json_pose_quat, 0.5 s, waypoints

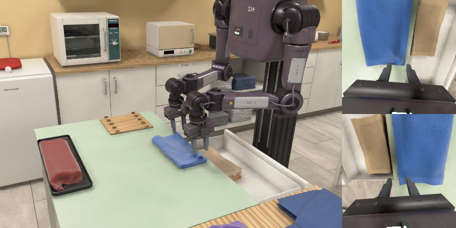R 365 -105 854, -14 0 -99, 99 0 -14, 40. L 385 113 862, -14 0 -99, -99 0 14, 40. Base. Camera 1023 1096 1482, -42 -83 -38, -89 45 2
{"right": {"position": [0.365, -0.105, 0.854], "rotation": [0.049, -0.707, -0.704, 0.050], "gripper": 0.040}, "left": {"position": [0.385, 0.113, 0.862], "rotation": [0.048, 0.705, -0.706, -0.050], "gripper": 0.040}, "base": [0.000, 0.000, 0.000]}

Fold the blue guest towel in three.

{"right": {"position": [0.366, -0.105, 0.854]}, "left": {"position": [0.383, 0.114, 0.835], "rotation": [0.048, 0.705, -0.706, -0.049]}}
